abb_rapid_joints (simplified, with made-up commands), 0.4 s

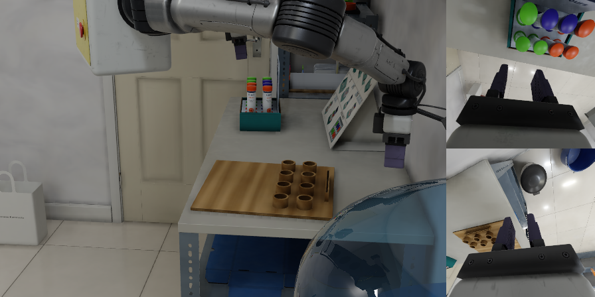R joints 96 68 -121 98 89 -65 66, 480 -450 1072, 1 0 -100, -58 -81 0, 26. L joints 78 68 -93 66 98 -70 -26, 535 599 1093, 10 -10 -99, -37 -93 5, 45. Torso joints 522. Base. Camera -248 -1475 1528, 31 89 -34, 95 -33 0
T_ROB_R: MoveAbsJ [96.2,67.7,-120.5,98.0,88.7,-64.8,65.6], v10, fine, tool0;
T_ROB_R: g_MoveTo 25.6;
T_ROB_L: MoveAbsJ [78.5,68.4,-93.2,66.0,98.0,-70.0,-26.1], v10, fine, tool0;
T_ROB_L: g_MoveTo 45.0;
Set_torso [522.1];
Set_base [0.0,0.0,0.0];

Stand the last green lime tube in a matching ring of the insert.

T_ROB_L: MoveAbsJ [83.1,73.7,-90.5,72.3,96.1,-76.9,-24.2], v200, fine, tool0;
T_ROB_L: g_MoveTo 70.6;
